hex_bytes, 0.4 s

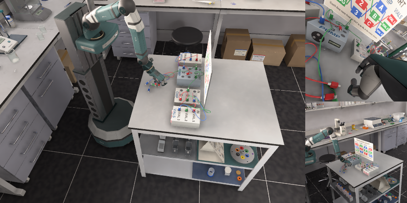R 4 1119 1114, 3 100 5, 84 0 -54, 10, tips 18 29 107, 18 65 108, 6 43 74. Base. Camera 1173, -4 76 65, 100 5 0

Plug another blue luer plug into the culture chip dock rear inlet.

A826868A37F671853FE45800800800800800800800800800800800800
